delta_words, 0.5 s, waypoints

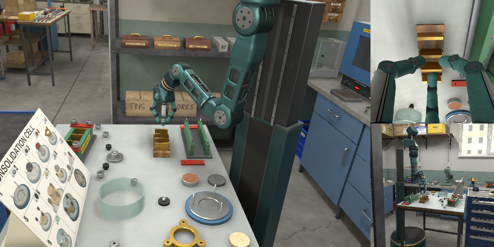R -56 579 1262, 0 100 0, 90 0 -44, 27, tips 0 -22 152, 19 11 153, -19 11 153. Base. Camera 1538, 3 42 91, 100 -7 0

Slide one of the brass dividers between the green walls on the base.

R left 5 down 23 ccw 1 open 1t500500500i500500500m500500500 B500500500
